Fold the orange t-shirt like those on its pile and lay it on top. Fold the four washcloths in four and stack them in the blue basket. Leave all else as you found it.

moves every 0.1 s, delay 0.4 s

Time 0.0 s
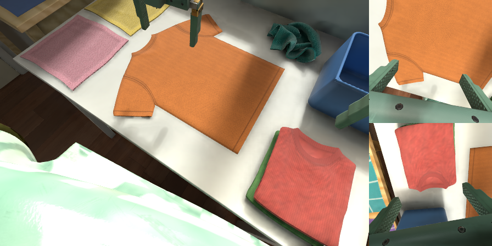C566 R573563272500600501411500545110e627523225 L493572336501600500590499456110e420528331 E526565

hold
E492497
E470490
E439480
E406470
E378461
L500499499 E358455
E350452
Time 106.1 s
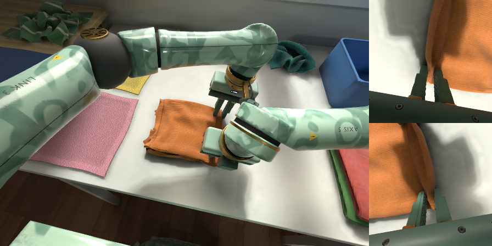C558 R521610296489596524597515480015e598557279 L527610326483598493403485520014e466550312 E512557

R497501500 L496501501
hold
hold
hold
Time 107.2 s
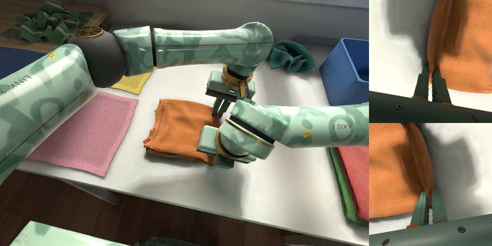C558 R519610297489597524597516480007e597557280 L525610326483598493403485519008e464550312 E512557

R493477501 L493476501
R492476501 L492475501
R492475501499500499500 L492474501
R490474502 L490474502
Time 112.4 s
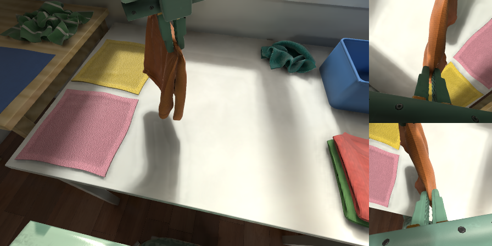C558 R497546318503597525594488532007e564504286 L487546347514599495406512468007e421512311 E512557

R516499527504482496500 L503499516505481497500
R516500528504482497500 L503500516505482497500
R517500529505482497500 L504500516505482497500
R517499529505482497500 L505499516505482497500
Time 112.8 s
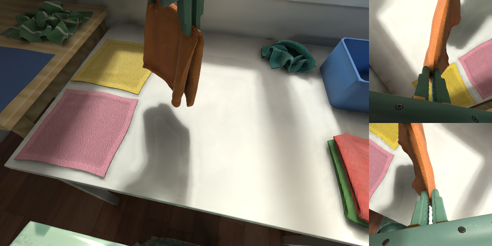C558 R504544329502596528581482556007e568504286 L487544354520598502419518444007e420512311 E512557

R516499529505483497500 L506499515505483497500
R515499529505484498500 L506499515504484497500
R515499530505484498500 L506499515504484498500
R514499529504485498500 L507499513504485498500
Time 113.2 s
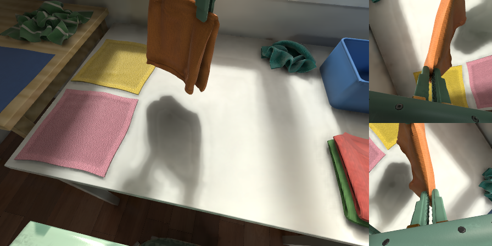C558 R511544341499594534562474574007e572506286 L488545361523596514438526426007e420512311 E512557

R513499527504486497500 L508499512505486498500
R512499525504487498500 L507499512504487498500
R511499524504488498500 L506499511503488498500
R511499522503489498500 L507499509503489498500
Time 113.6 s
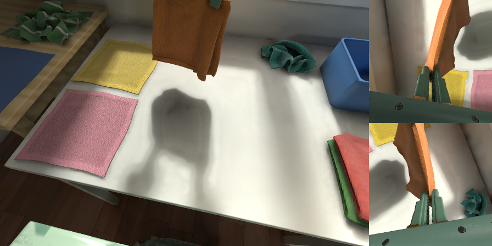C558 R518544354493592539542467585007e575508286 L491544368522594526459533415007e423512311 E512557

R508499518503491498500 L505499508503491498500
R504498510502495499500 L503499504502495499500
R502498503501498500500
hold
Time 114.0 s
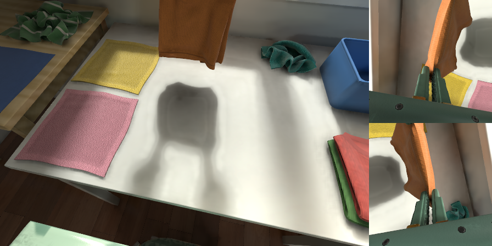C558 R524545367488590542521461590007e573512288 L494544374518592535479539410007e428511312 E512557

hold
hold
hold
hold
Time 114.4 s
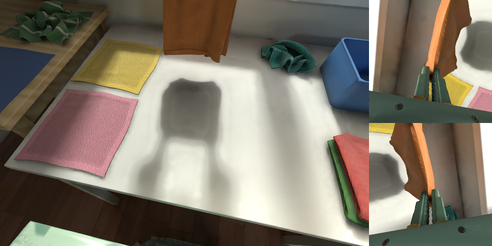C558 R526544370486589543515459590007e572512288 L496545375517591538485541410007e429511312 E512557

hold
B499497500
B496493500
L501498499 B493487500
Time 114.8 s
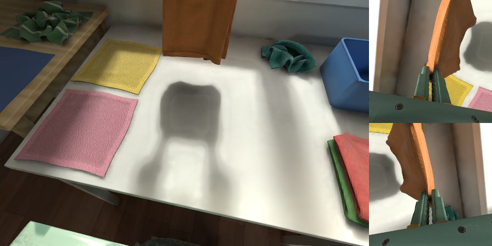C558 R526544370486589543515459590007e572512288 L495544375517591538485541410007e429511312 E512557

B490481500
B488474500
B485469500
B483464500
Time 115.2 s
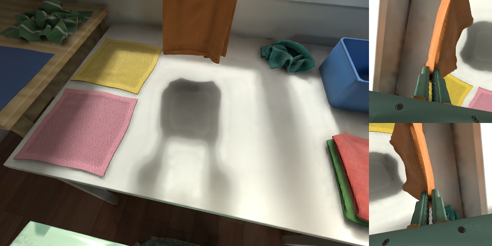C558 R526545370486589543515459590007e572512288 L495545375517591538485541410007e429511312 E512557

B481460500
B478456500
B476452500
B475449500
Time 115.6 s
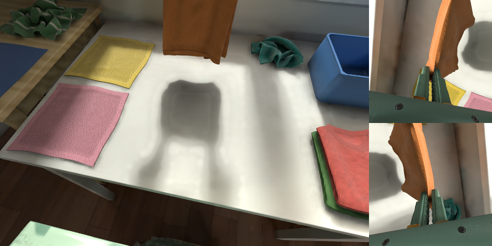C558 R526544370486589543515459590007e572512288 L496544375517591538485541410007e429511312 E512557

R500499499 B474446500
B472444500
B472442500
B471442500
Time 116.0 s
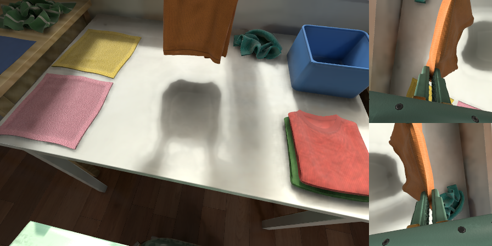C558 R526544370486589543515459590007e575512286 L496544376517591538485541410007e432511310 E512557

B471442500
B471441500
B473443500
B473445500
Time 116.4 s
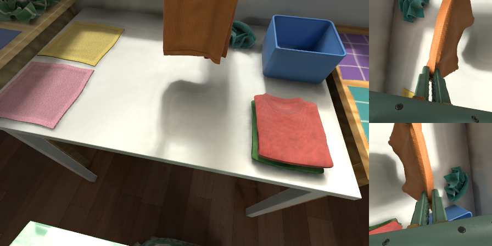C558 R526544371486589543515459590007e572512288 L496544376517591538485541410007e429511312 E512557

B474447500
B475450500
B477454500
B479457500
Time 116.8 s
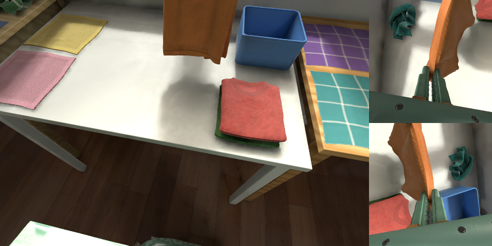C558 R526544371486589543515459590007e572512288 L495544376517591538485541410007e429511312 E512557

B481461500
B484466500
B486471500
B489477500
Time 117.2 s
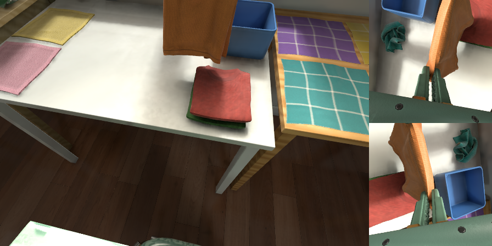C558 R526544371486589543515459590007e574512287 L496544376517591538485541410007e431511311 E512557

B491483500
B494488500
hold
hold
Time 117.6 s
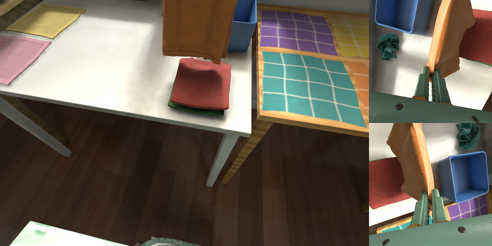C558 R526544371486589543515459590007e572512288 L495544376517591538485541410007e429511312 E512557

hold
hold
hold
hold
